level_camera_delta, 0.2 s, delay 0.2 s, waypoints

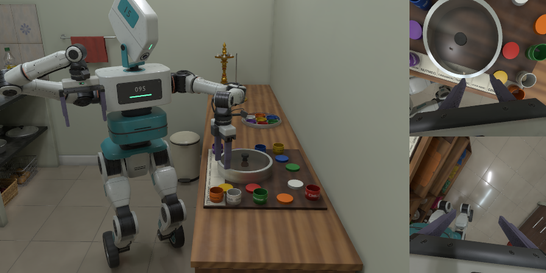R -467 466 1313, 0 100 0, -91 0 -42, 128. L 63 640 1288, 0 100 1, 40 1 -92, 71. Base. Camera 1491, 0 38 92, 100 1 0

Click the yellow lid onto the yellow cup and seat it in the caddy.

R500500500 L505506418499474499500 B500500500
